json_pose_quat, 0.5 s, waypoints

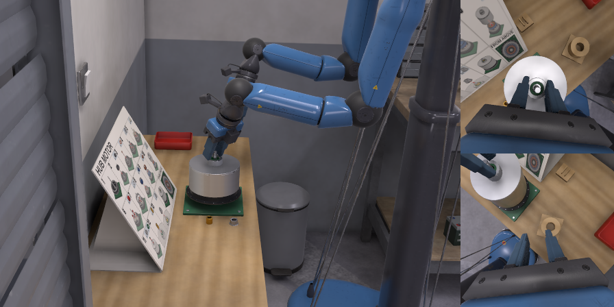R 464 -105 182, 27 32 -91, 77 -64 0, 34. L 523 97 157, 28 -33 -90, -76 -65 0, 33. Base. Camera 523 1634 838, -3 -91 -41, -100 2 3
{"right": {"position": [0.464, -0.105, 0.182], "rotation": [0.091, -0.884, -0.413, -0.197], "gripper": 0.034}, "left": {"position": [0.523, 0.097, 0.157], "rotation": [0.092, 0.886, -0.410, 0.199], "gripper": 0.033}, "base": [0.000, 0.000, 0.000]}

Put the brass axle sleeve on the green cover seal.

{"right": {"position": [0.465, -0.105, 0.182], "rotation": [0.090, -0.884, -0.413, -0.197]}, "left": {"position": [0.498, 0.177, 0.149], "rotation": [0.103, 0.854, -0.474, 0.189], "gripper": 0.034}}
